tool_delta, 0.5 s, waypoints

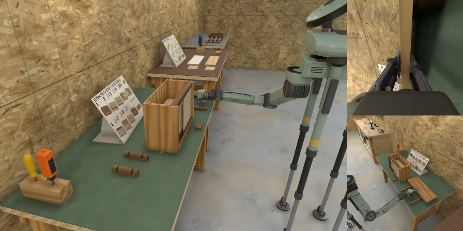R 80 680 1685, -95 13 27, 12 99 -3, 18. Base. Camera 731, -1 45 89, 100 2 0

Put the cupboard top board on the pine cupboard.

R487314433500500500482 B500500500
